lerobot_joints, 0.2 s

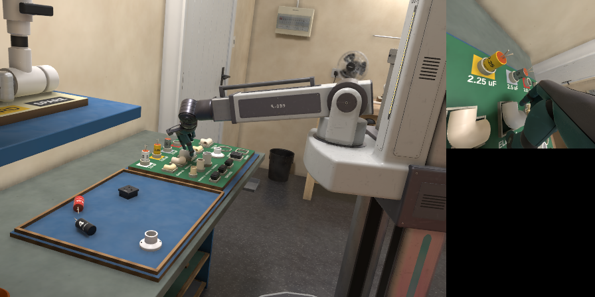R joints 16 76 47 -46 -65 52, 549 -279 865, -30 -23 -93, 51 -86 5, 31, tips 15 11 122, 15 81 123, 7 34 77, -8 30 71, -18 31 61. Torso joints 678. Base. Camera 383 1162 1337, 2 -95 -30, -99 -5 11
{"j1.pos": 16.4, "j2.pos": 76.0, "j3.pos": 46.7, "j4.pos": -46.0, "j5.pos": -64.5, "j6.pos": 52.3, "grip.pos": 33, "thumb_x.pos": 14.8, "thumb_y.pos": 11.2, "thumb_z.pos": 121.9, "index_x.pos": 15.1, "index_y.pos": 80.8, "index_z.pos": 122.9, "middle_x.pos": 7.1, "middle_y.pos": 33.8, "middle_z.pos": 77.4, "ring_x.pos": -8.1, "ring_y.pos": 29.6, "ring_z.pos": 71.3, "little_x.pos": -17.8, "little_y.pos": 31.5, "little_z.pos": 61.2, "t1.pos": 678.1, "forward.pos": 0.0, "left.pos": 0.0, "turn_left.pos": 0.0}

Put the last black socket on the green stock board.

{"j1.pos": 14.1, "j2.pos": 78.7, "j3.pos": 47.5, "j4.pos": -44.4, "j5.pos": -69.6, "j6.pos": 55.9, "grip.pos": 38, "thumb_x.pos": 14.8, "thumb_y.pos": 9.7, "thumb_z.pos": 121.9, "index_x.pos": 15.1, "index_y.pos": 84.1, "index_z.pos": 122.9, "middle_x.pos": 6.1, "middle_y.pos": 35.8, "middle_z.pos": 85.1, "ring_x.pos": -8.6, "ring_y.pos": 31.0, "ring_z.pos": 77.0, "little_x.pos": -17.8, "little_y.pos": 32.0, "little_z.pos": 67.2, "t1.pos": 678.1, "forward.pos": 0.1, "left.pos": 0.0, "turn_left.pos": 0.0}
